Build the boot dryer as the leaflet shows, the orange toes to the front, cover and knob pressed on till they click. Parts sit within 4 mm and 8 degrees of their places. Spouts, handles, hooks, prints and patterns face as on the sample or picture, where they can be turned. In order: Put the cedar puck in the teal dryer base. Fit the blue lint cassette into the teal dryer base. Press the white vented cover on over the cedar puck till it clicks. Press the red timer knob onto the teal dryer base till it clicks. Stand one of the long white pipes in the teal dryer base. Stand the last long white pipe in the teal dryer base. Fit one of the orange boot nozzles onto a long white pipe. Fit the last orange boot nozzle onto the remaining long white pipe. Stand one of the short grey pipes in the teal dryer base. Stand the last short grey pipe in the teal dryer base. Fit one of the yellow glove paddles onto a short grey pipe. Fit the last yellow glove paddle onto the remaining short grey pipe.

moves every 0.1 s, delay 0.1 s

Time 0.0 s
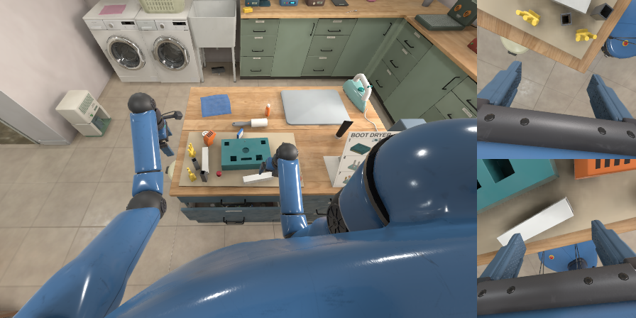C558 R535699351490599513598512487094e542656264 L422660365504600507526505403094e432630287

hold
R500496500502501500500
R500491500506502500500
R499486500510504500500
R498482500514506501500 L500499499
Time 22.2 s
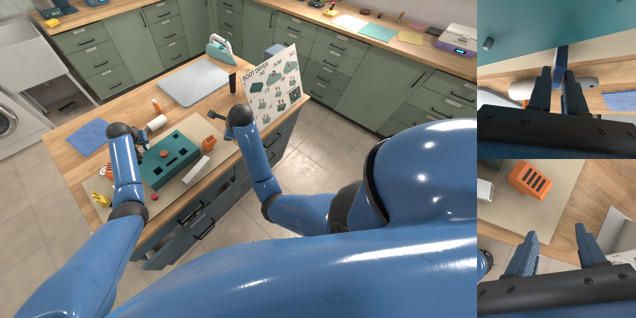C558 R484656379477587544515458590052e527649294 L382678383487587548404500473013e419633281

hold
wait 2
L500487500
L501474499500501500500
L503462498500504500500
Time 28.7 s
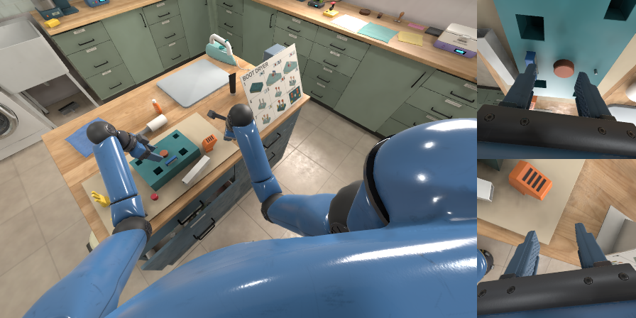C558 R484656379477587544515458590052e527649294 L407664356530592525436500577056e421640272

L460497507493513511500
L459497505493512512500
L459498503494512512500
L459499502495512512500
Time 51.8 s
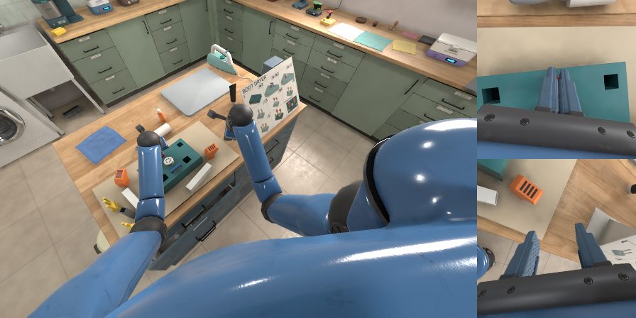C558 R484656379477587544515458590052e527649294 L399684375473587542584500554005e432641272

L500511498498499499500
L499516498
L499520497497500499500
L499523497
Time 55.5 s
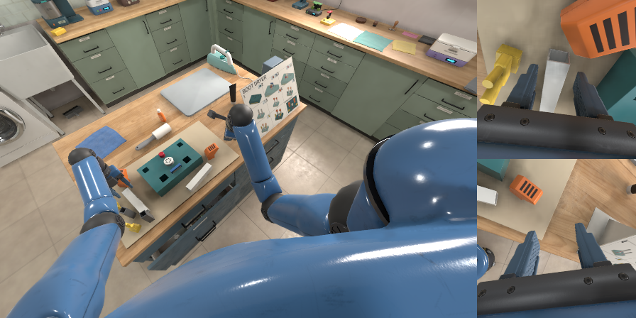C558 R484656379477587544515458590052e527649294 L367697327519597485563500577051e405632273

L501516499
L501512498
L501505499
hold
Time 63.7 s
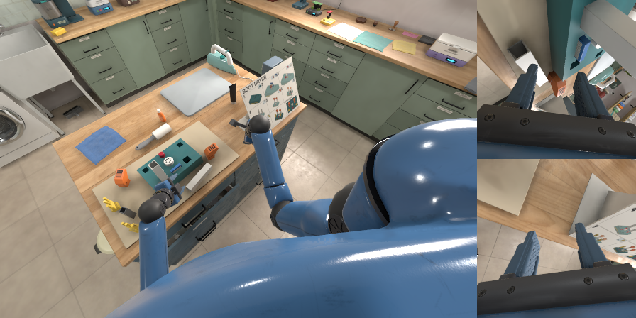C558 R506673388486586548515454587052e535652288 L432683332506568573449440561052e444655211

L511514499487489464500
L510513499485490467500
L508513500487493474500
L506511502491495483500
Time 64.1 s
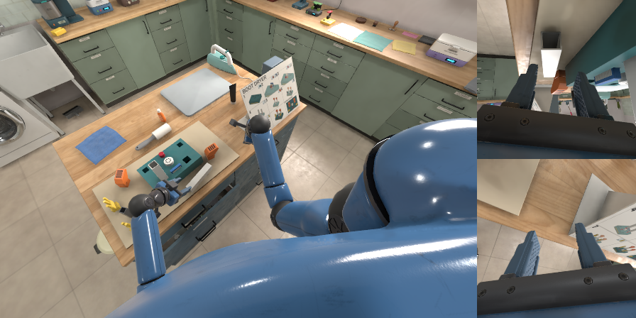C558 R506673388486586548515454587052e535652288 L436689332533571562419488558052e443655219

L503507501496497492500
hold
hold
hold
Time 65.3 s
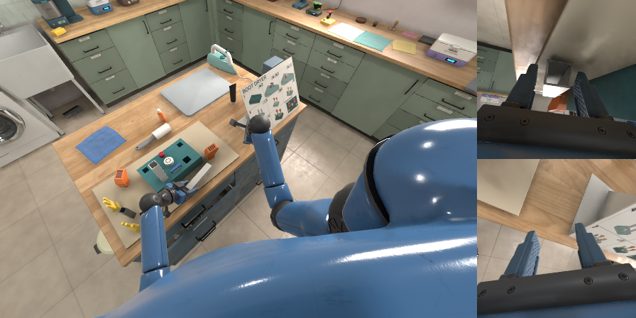C558 R506673388486586548515454587052e535652288 L440704336539571558417500556052e441656226

hold
L499499499500500500460
L500500499500500500460
L500500500500500500460
hold
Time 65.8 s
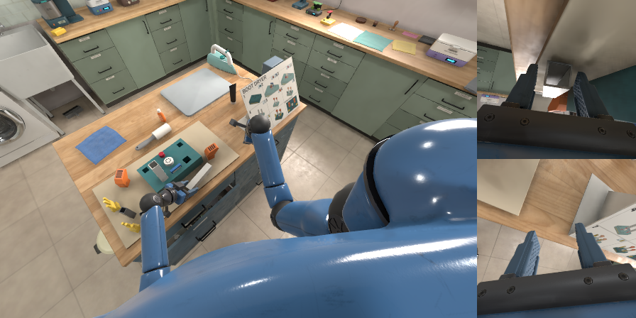C558 R506673388486586548515454587052e535652288 L440704336539571558417500556052e441656226

hold
L500500500500500500460
hold
hold
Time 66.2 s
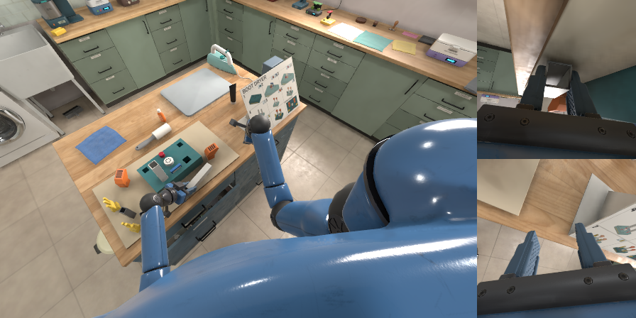C558 R506673388486586548515454587052e535652288 L440704336539571558417500556031e441656226

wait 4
L500489500500501501500
L500478501501502505500
L498469504505507516500
L497463506508513527500
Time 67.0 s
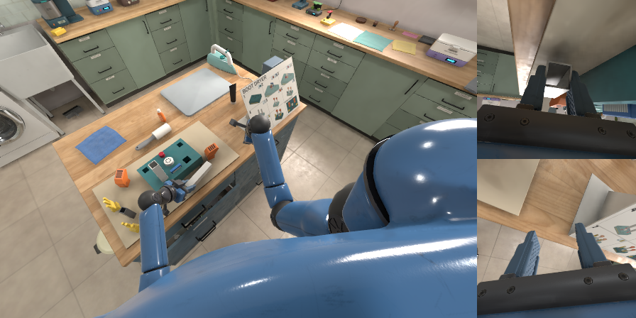C558 R506673388486586548515454587052e535652288 L440698336536573558419493558031e442656225

L496460508508517533500
L495461510507518535500
L495461512505519536500
L495462514502519536500
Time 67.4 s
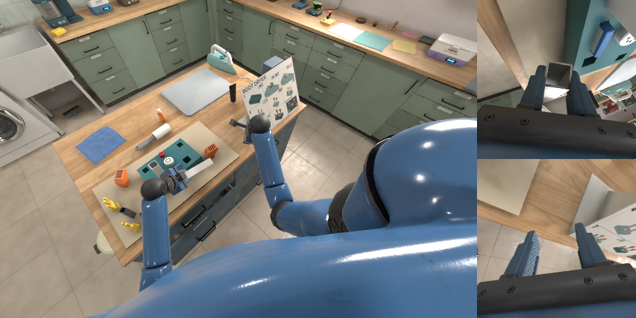C558 R506673388486586548515454587052e535652288 L438680340512579560451452573031e441655228

L494463516499519535500
L494463517497519535500
L495464519494519535500
L495466521492519535500
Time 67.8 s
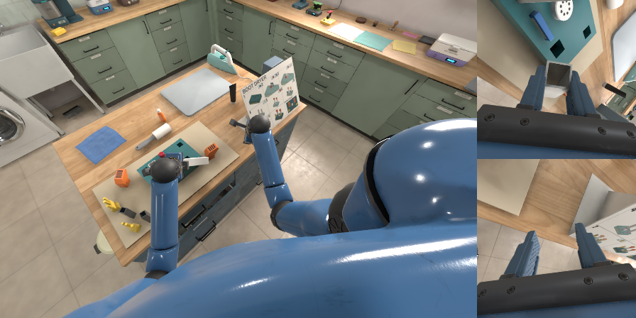C558 R506673388486586548515454587052e535652288 L436664347485580558506442581031e442654240

L494469524490519534500
L494473528487518534500
L494485531485517533500
L495498532485516529500
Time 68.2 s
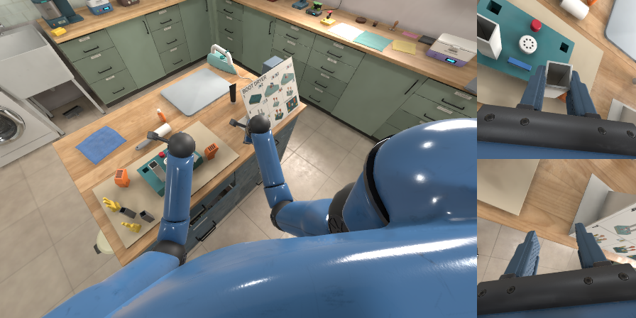C558 R506673388486586548515454587052e535652288 L433651359459575551553474581031e446649259

L497509522490511519500
L498515511495505510500
L499512503498502504500
hold
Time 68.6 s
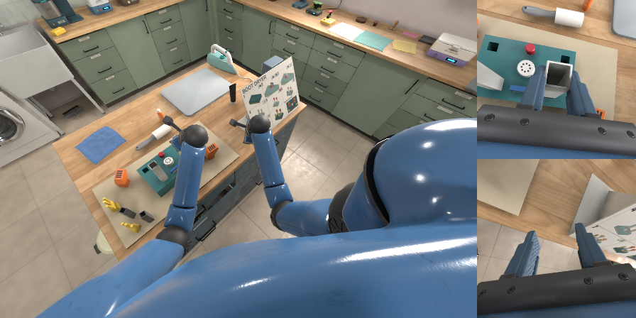C558 R506673388486586548515454587052e535652288 L431655367447570547567501574031e449645267

hold
hold
L500503500
L500505499
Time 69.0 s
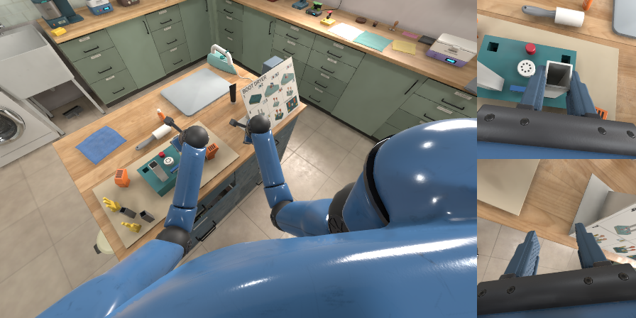C558 R506673388486586548515454587052e535652288 L432656367447570547567501574031e449645267

L500506499501500499500
L500506499
L499508499499500500500
L499510499
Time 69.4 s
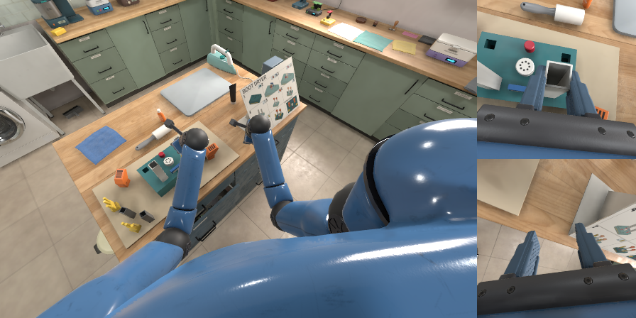C558 R506673388486586548515454587052e535652288 L431658367448570548567499574031e449646266

L499511499
hold
L498512501497500499500
hold
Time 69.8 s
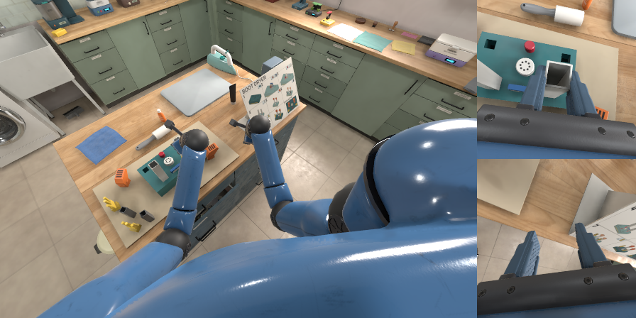C558 R506673388486586548515454587052e535652289 L431658368447570549567499574031e449646266

hold
L499506500498500500500
L500501500
L500496501498500501500
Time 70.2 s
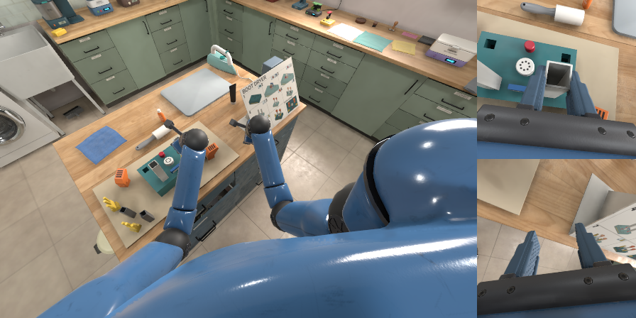C558 R506673388486586548515454587052e535652289 L431658368448570549567498574031e449646266

L500492500
L500492499
hold
hold
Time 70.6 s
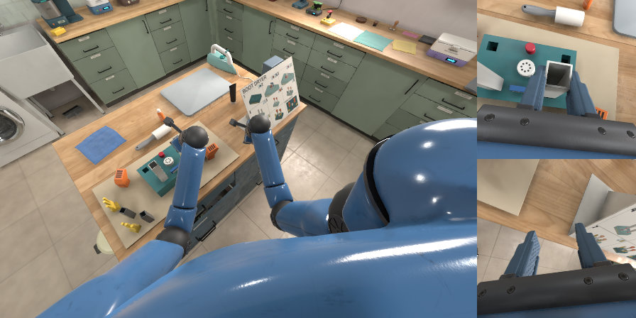C558 R506673388486586548515454587052e535652288 L431656367447570547567500574031e449645266

hold
L500502500
L500504500
L500505500
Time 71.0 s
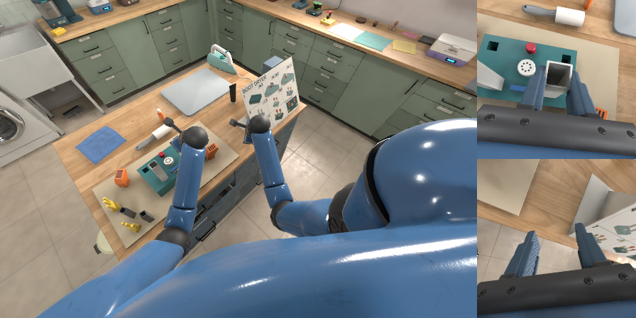C558 R506673388486586548515454587052e535652288 L431657367447570547567500574031e449645266

L500506499
L500508499
L500509499499500499500
L500507500
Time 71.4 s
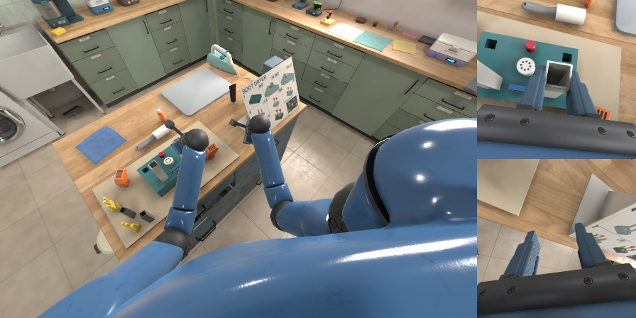C558 R506673388486586548515454587052e535652288 L431660367447570548567500574031e449646265

L500505500
hold
hold
L500509500
L500514500500500500500
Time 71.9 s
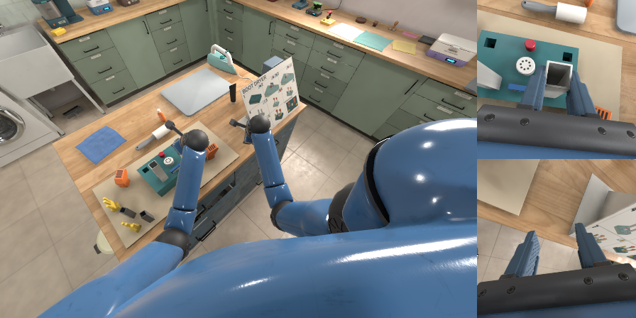C558 R506673388486586548515454587052e535652288 L431660367447571547567500574031e449646265

L500517499
L500517500499500499500
L499517500498500499500
L499516500497500498500
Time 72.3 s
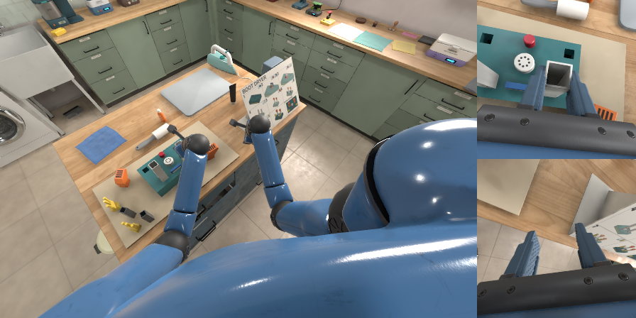C558 R506673388486586548515454587052e535652289 L431666368447570547567500574031e449646264

L500506500499500499500
L500501499500500500516
L500499500
L500499500500500499500
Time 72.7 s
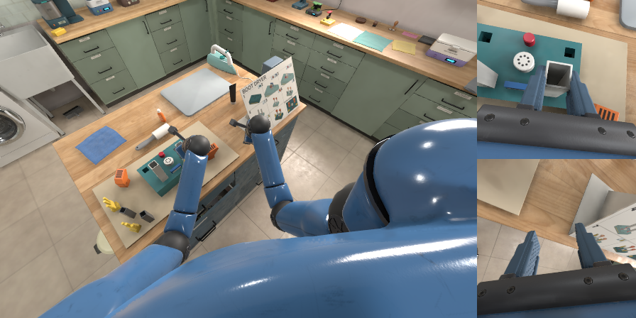C558 R506673388486586548515454587052e535652288 L431667367447570547567500574031e449647263

hold
hold
hold
hold
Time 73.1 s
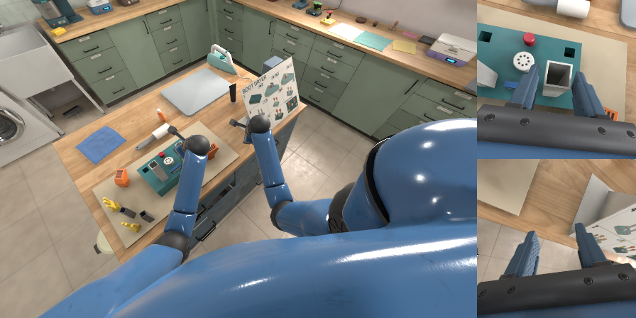C558 R506673388486586548515454587052e535652288 L431667367447570548567500574047e449647263

hold
R495493500501494495504 L500490500
R489487498501486489500 L498478500
R484489497501475482500 L491468500
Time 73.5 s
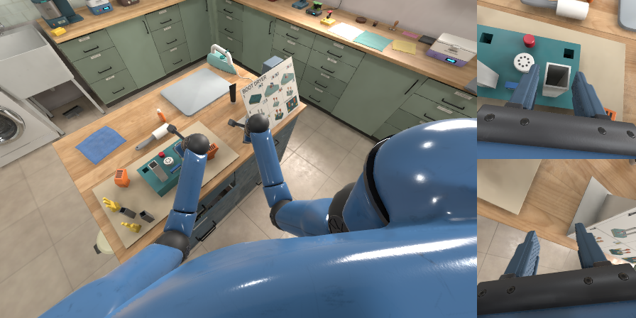C558 R504671388487587548507452588052e534652289 L431663367447570548567500574047e449646263

R481494497501465477500 L481464498500499499500
R479497497500461475500 L466474494499497497500
R479499497499460474500 L455489490499495496500
R479501497498459474500 L451499486499494495500
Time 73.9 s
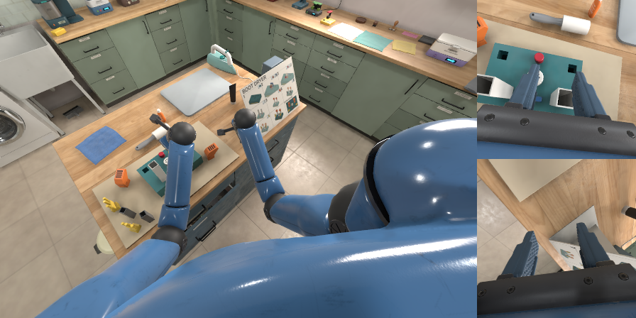C558 R496669386494590544447460575056e529650294 L420651365448572546565498576047e446645267

R479502497498459476500 L452504482500495495500
R480502496497458477500 L455508478500495495500
R481503496495458477500 L457510475500495495500
R480503497495458477500 L458511473500495496500
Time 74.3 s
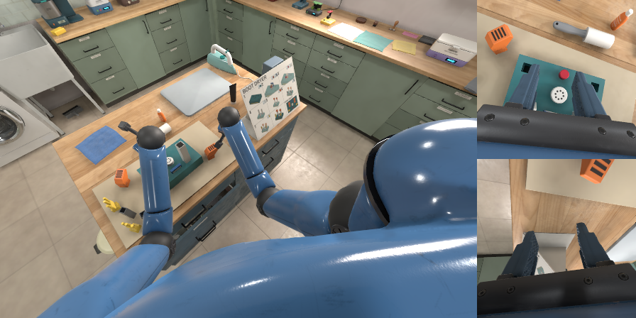C558 R487670385502592539403492525056e523647298 L400654357451577541558493581047e438647264

R479503496494458478500 L460512472500495496500
R480504497493458479500 L462513469499495495500
R480504497492458479500 L463513467499495495500
R480505497490457480500 L464514466500495496500
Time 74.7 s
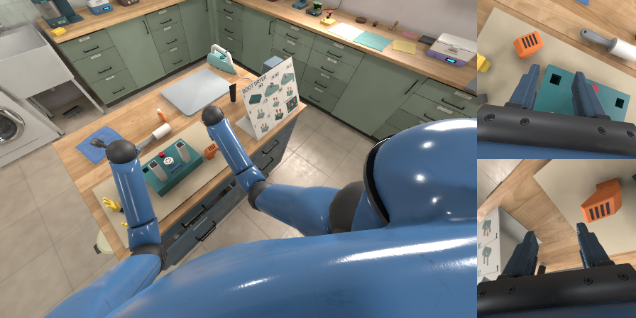C558 R478672384510594533411524461056e516643302 L382659343454581537551490585047e432649256

R480505497489457481500 L466514464501495496500
R481505497489457482500 L468514463500495495500
R481506496488457482500 L469513462500495495500
R481507497487457483500 L470513460500495495500
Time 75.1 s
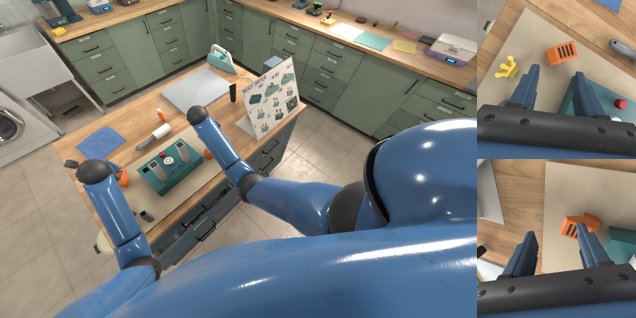C558 R469674382518595527464532412056e508638306 L367666327457584534544486589047e429652247

R481508497486457484500 L472513460501495496500
R482510497486458485500 L473512460501496496500
R483511498486460487500 L475511462500496496500
R487513499489470490500 L480508470
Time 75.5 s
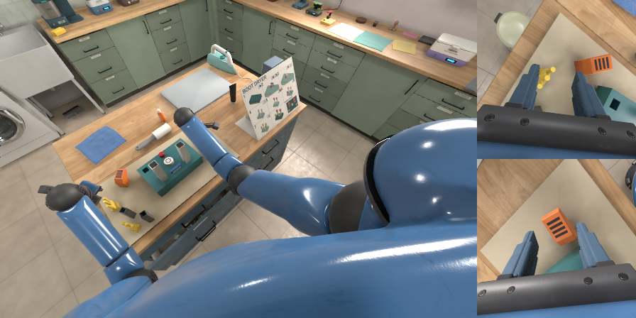C558 R461679381526594521531512406056e500631310 L354671309461586533537482591047e429653239

R492515499493481494500 L486505480
R497510500496491497500 L493502490
hold
R501500500500500501500
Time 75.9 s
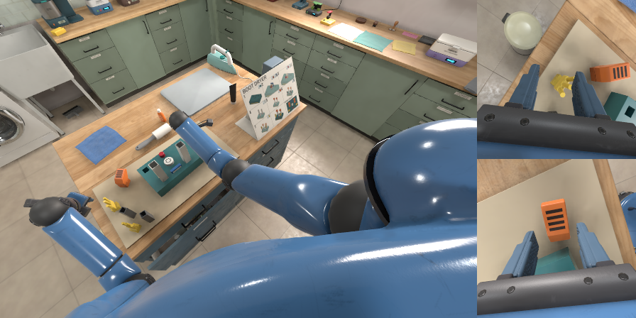C558 R457683381530594519555499416056e496626312 L349673302462587532535481592047e428654236

R501500500
hold
hold
R500508500
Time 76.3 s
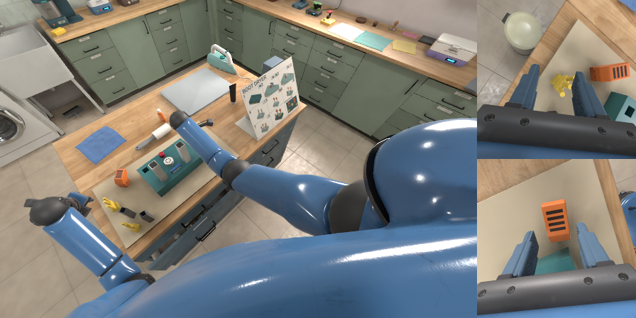C558 R457683381529594519555500416056e496626312 L349673302461587532535482592047e428654236

R501518500
R503523500
R504523501
R503518502
